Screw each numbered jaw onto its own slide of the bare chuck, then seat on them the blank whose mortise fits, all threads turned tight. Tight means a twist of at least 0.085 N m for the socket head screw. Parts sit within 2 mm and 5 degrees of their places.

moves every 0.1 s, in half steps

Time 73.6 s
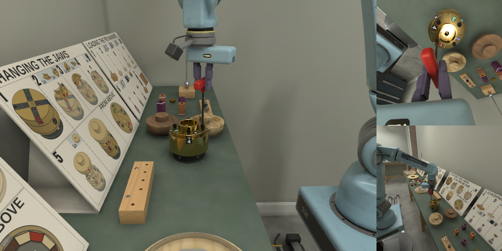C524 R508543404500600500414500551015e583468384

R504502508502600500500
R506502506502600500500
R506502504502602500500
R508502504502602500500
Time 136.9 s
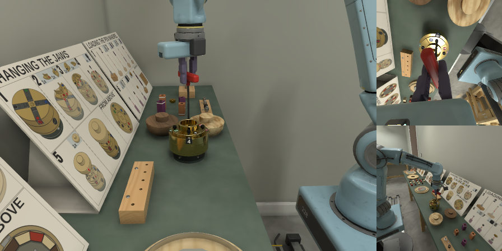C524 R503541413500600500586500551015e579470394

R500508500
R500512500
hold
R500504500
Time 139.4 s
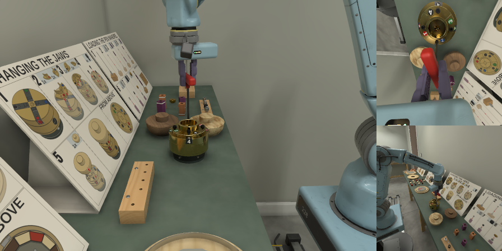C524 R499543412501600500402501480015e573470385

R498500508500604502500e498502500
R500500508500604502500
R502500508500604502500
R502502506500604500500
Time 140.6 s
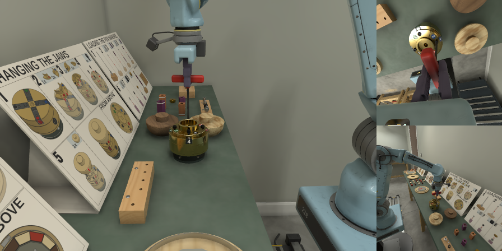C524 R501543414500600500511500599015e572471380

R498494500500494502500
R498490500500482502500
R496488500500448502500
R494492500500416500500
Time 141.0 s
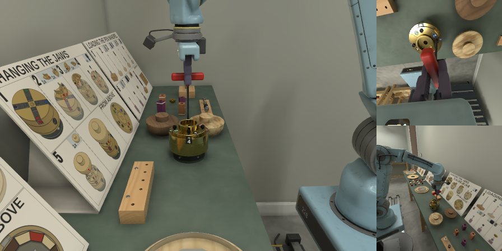C524 R501541414500600500484500599015e573470381

R494496498500400500500
R494500496500398500500
R496500496500396500500
R496500496500396500500
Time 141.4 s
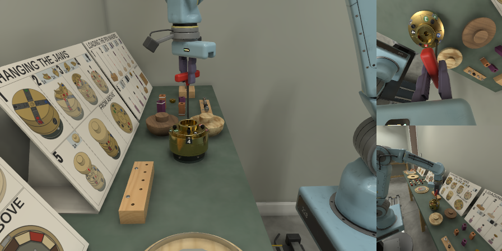C524 R499541413500600500420500560015e573470383

R496500494500394500500
R498500494502396500500
R500500494502396500500
R502500492500398500500
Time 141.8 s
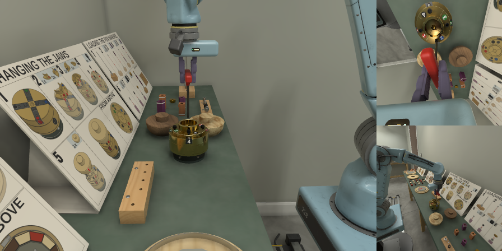C524 R499541412500600500401500486015e574470384

R502500494500398498500
R502498494500398500500e507498512
R504498494500398500500
R506498496500396500500
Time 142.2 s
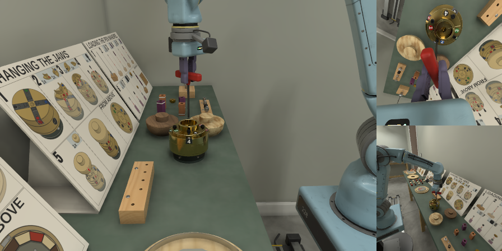C524 R500541411500600500438500421015e575470386

R504500496500398500500
R506500498500398500500
R508500500500398500500
R506500500500398500500
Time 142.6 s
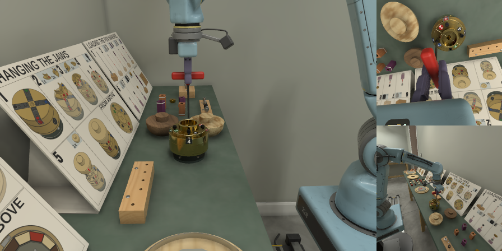C524 R501541410501600500510500401015e577470387

R506500500500398502500
R506500502500398502500
R506498504500398500500
R504500506500398500500
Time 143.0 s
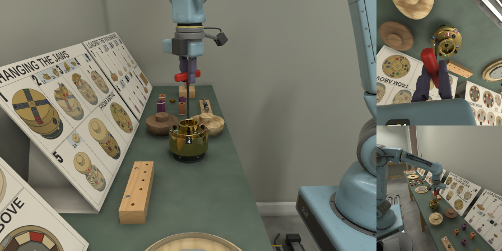C524 R502541411500600500577500436015e578469389

R504500506500396500500
R502500506500396500500
R500500506500398500500
R500500506500398500500e505502518
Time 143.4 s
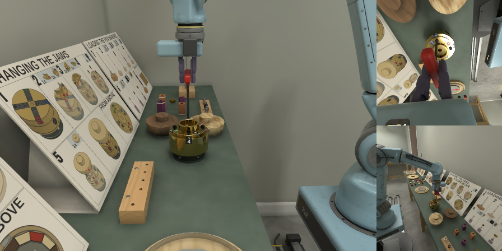C524 R503541412500600500600500507015e579470391

R500502506500398500500
R500502506500420500500
R498502502500462500500
hold
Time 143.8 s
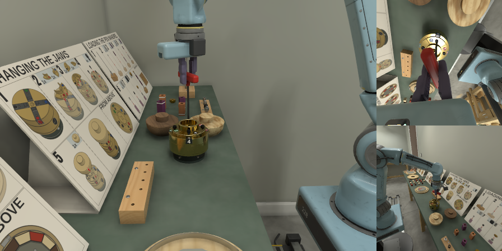C524 R503542413500600500586500551015e579470393

hold
R500498500500500500500
hold
hold
R500508500
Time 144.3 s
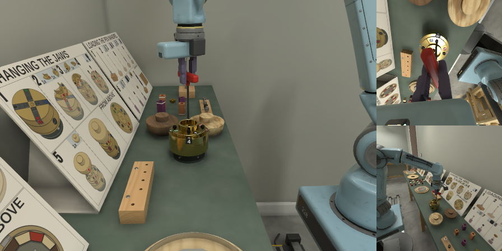C524 R502541413500600500586500551015e579470394

R502514498
R502510498500510500500
R502502498500528500500
R500502496498558500500
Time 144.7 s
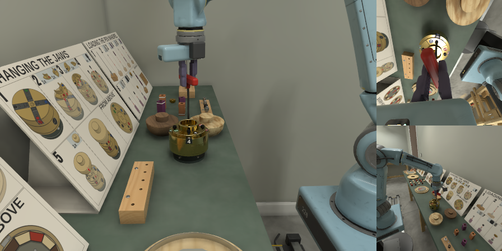C524 R503543413500600500591500542015e579470393

R500502494500586500500
R500502492500598500500
R498502494500600500500
R498502494500602500500
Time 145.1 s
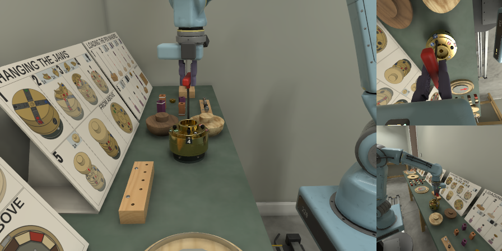C524 R503543412500600500597500475015e579470391

R496502494500602500500
R496502494500602500500
R494502496500602500500
R494502496500600500500
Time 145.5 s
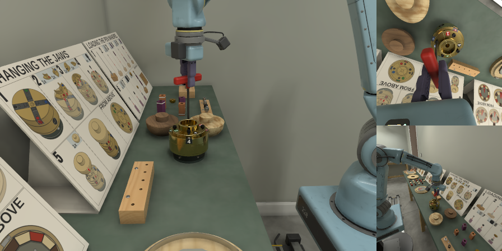C524 R502543410500600500553500415015e578470388

R492502498500602500500
R492502500500602500500
R492502502500602500500
R494502502500600500500
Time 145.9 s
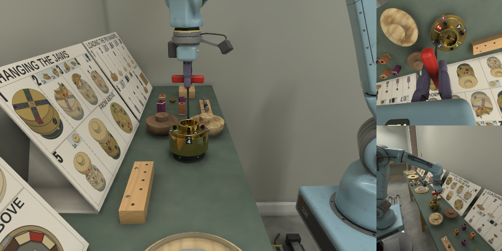C524 R501543410500600500479500402015e576470387

R494502504500602500500
R494502504500604500500
R494502506500606500500
R496502506500604500500
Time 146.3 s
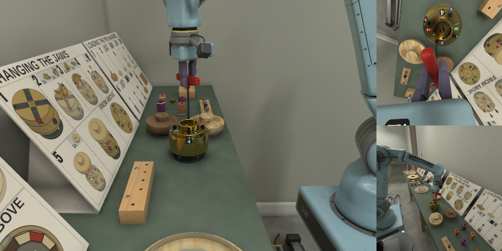C524 R499543411500600500416501445015e574470385

R498502508500606502500
R500502508500606502500
R500502508500606500500
R502502508500606500500e496502500
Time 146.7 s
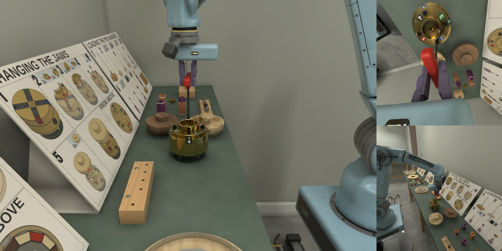C524 R499543412500600500402500520015e573471383

R502502506500608500500
R504502506500608500500
R506502504500606500500
R506502504500604500500
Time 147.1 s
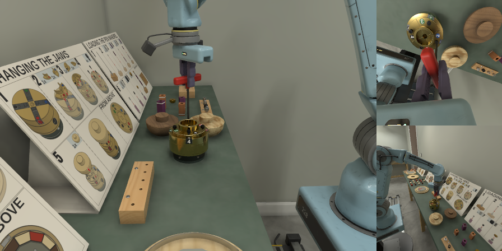C524 R500543413500600500447500584015e572471382

R506502502500604500500
R506502500500598500500
R504502500500562502500
R502502500500524500500
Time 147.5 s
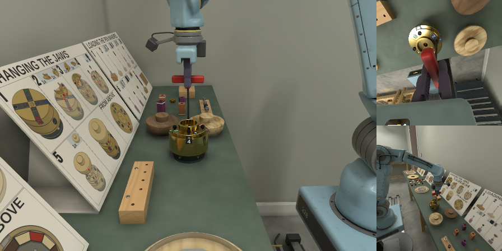C524 R501543414500600500509500600015e573470380

hold
hold
R500496500500492500500
R498490500500482500500
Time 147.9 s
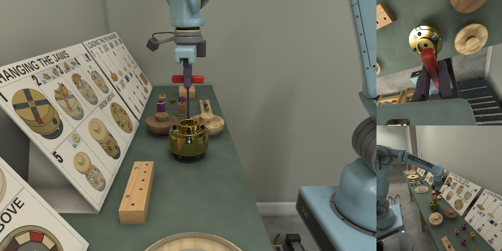C524 R501543414500600500510500600015e572470380

R496488500500448500500
R496492500500416500500
R494496498500400500500
R494498496500398500500
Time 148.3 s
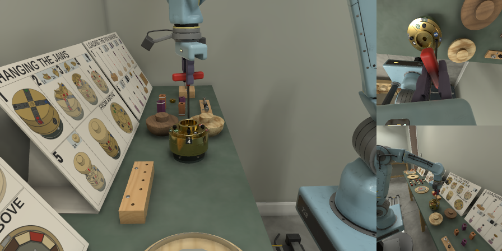C524 R500541414500600500457500590015e573470381

R494500496500396500500
R496500496500396500500
R498500494500394500500
R498500492500396500500
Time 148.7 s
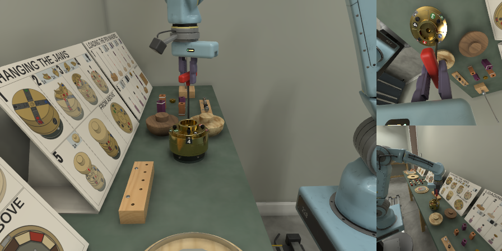C524 R499541412500600500406500534015e573470383

R498500492500396500500
R500500494500398500500
R502500494500398500500
R504500494502396500500
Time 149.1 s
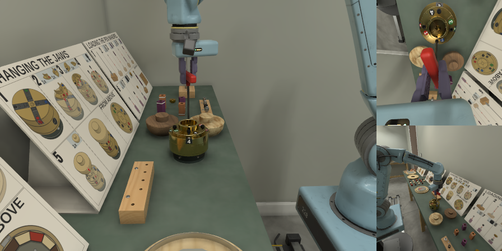C524 R499542411500600500409500458015e574470384

R504498496502398500500
R504498496500398500500
R506500498500398500500
R506500496500398500500e511498513
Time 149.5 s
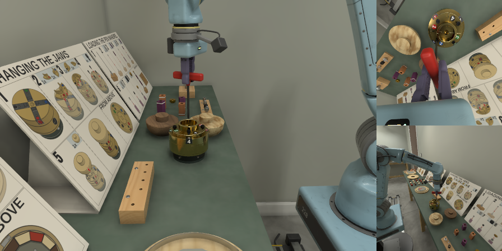C524 R501541410500600500464500407015e576470386

R506500498500398500500
R508500502500396500500
R508500502500396500500
R506500502500398500500
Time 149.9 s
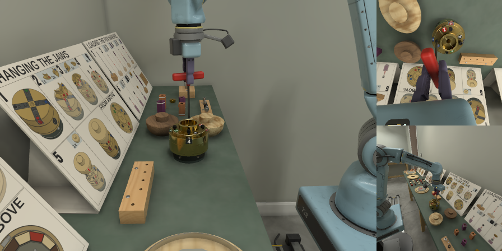C524 R502541410500600500539500408015e578470388

R504500504500400500500
R504500504500398500500
R504500506500398502500
R502500506500396502500
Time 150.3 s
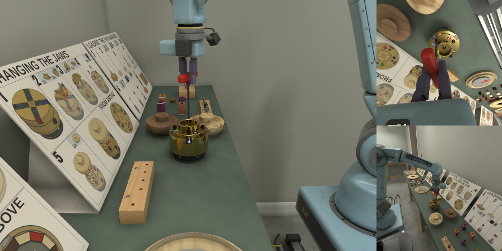C524 R503542411500600500592500460015e579469389

R502498506500396500500
R500500506500398500500
R498502506500398500500
R498502506500420500500
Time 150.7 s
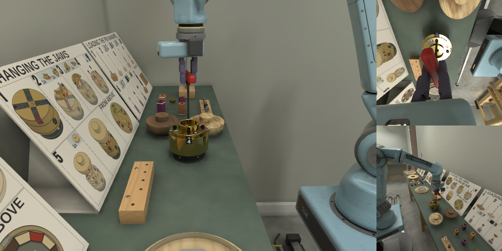C524 R503541412500600500597500526015e579470392

R500502504500462500500
R500500500500490500500
hold
hold
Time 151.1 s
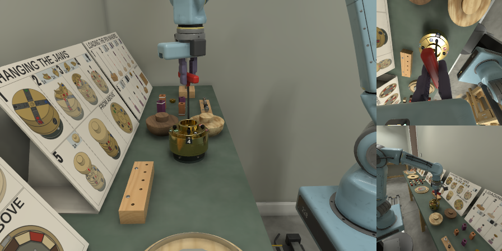C524 R503542413500600500586500551015e579470392

R500506500
R500512500500502500500
R500510500500512500500
R500504498500526500500
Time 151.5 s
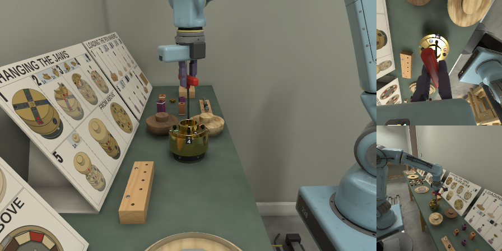C524 R503543413500600500588500548015e579470392

R500502496500558500500
R500502494500586500500
R500502494500600500500
R500502494500602500500
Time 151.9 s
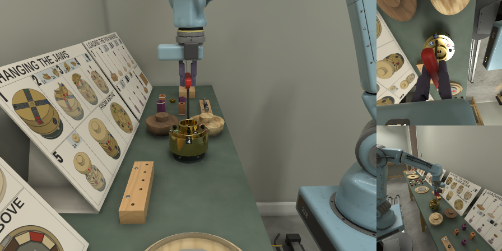C524 R503543412500600500600500494015e578470390

R498502494500602500500
R496502494500602500500
R494502494500602500500
R494502496500600500500
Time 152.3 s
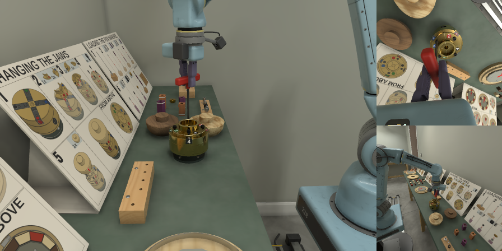C524 R502543411500600500568500426015e578470388

R494502498500602500500
R492502498500602500500
R492502500500600500500
R492502502500600500500e494502502
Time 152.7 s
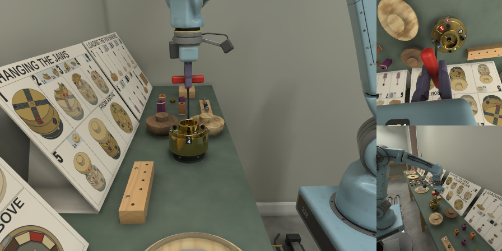C524 R501543410500600500499500400015e576470386

R494502502500602500500
R494502504500604500500
R494502504500604500500
R496502506500606500500
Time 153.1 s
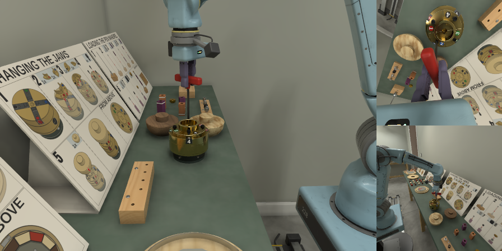C524 R500543411500600500429500430015e574470386

R496502506500606500500
R498502508500606500500
R500502508500606500500
R500502508500606500500
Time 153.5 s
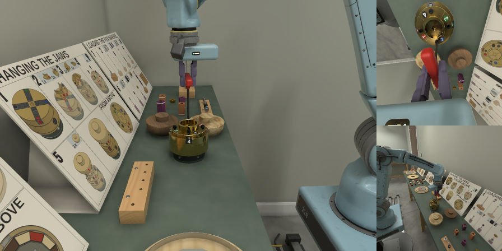C524 R499543412500600500400500501015e573471384

R502502508500606500500
R504502506500606500500
R504502506500606500500
R506502504500604500500
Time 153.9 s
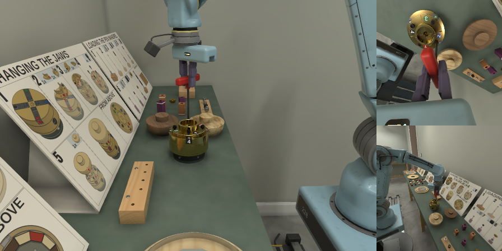C524 R500543413500600500431500572015e572471382

R506502504500606500500
R506502502500606500500
R506504502500598500500
R504502500500564500500
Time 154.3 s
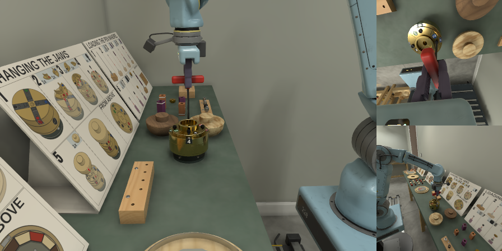C524 R501543414500600500501500600015e572470380

hold
hold
hold
R500496500500494500500
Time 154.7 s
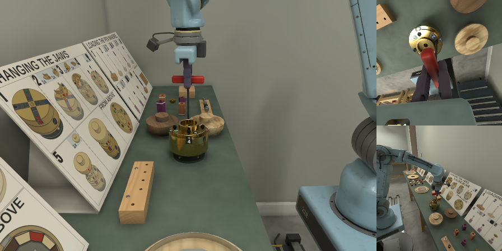C524 R501543414500600500511500599015e572470379

R500490500500482500500
R498488500500448500500
R494492500500416500500
R492498498500402500500
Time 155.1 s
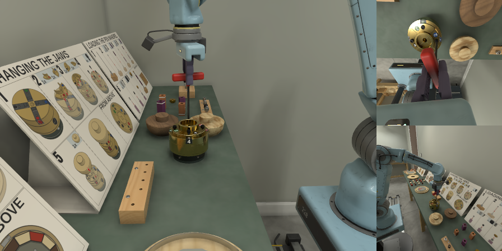C524 R500542414500600500466500594015e572470380

R494498498500398500500
R494498496500396500500
R496500494500396500500
R496500494500394500500
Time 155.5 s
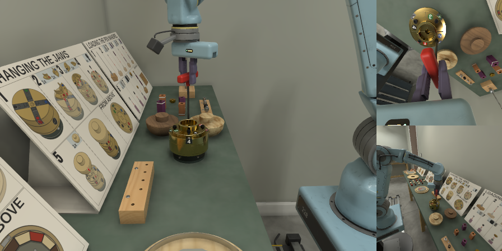C524 R500542413500600500410500543015e573470382

R498500494500392500500
R498500492500394500500
R502500492500396500500e507498512
R502500494502396500500e509498513
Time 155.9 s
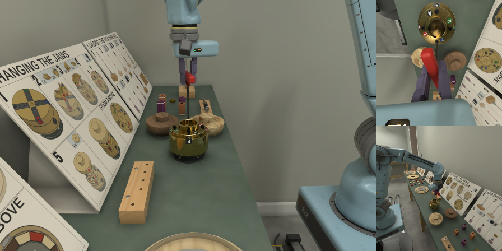C524 R500542411500600500406500465015e574470384

R504500496502398500500
R504498494500398500500
R506498496500398500500
R506500496500398500500
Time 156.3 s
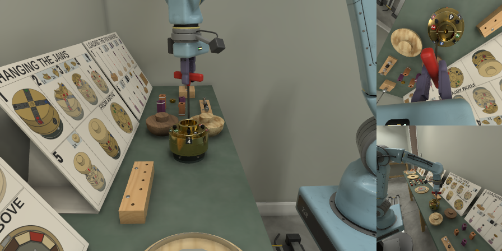C524 R501542410500600500456500410015e576470386

R506500496500398500500
R506500500500398500500
R506500500500398500500
R506500502500398500500
